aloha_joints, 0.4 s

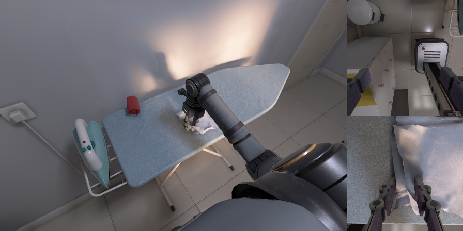R joints 9 29 103 30 -109 7, 459 -337 901, 3 0 -100, 0 -100 0, 31. L joints 0 137 117 134 -71 19, 402 337 1197, 0 0 -100, 0 -100 0, 106. Torso joints 771. Camera 119 -40 1501, 54 -33 -77, -52 -85 0
[0.008, 2.395, 2.042, 2.340, -1.238, 0.332, 1.00, 0.156, 0.503, 1.806, 0.531, -1.899, 0.123, 0.29, 0.771]

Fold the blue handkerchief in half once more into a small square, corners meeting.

[0.008, 2.396, 2.042, 2.340, -1.238, 0.332, 1.00, 0.156, 0.516, 1.803, 0.544, -1.897, 0.124, 0.15, 0.771]
